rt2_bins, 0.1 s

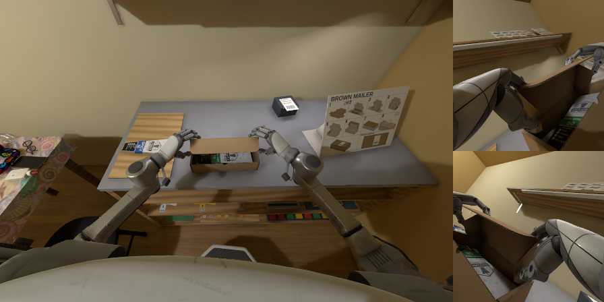R 588 -79 959, 47 64 -61, 46 42 79, 57, tips 13 15 134, 25 88 135, 7 87 135, -11 88 131. L 550 186 960, 61 -50 -61, -55 28 -78, 57, tips 13 -14 134, 25 -88 136, 6 -87 135, -11 -88 131. Base. Head 5 53. Camera 127 7 1492, 60 5 -80, 9 -100 0

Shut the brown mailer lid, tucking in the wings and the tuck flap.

0 127 127 126 129 121 129 121 128 128 127 128 127 128 128 128 128 128 128 128 126 128 126 128 122 128 123 128 128 128 128 129 127 128 128 128 128 128 128 128 128 128 128 128
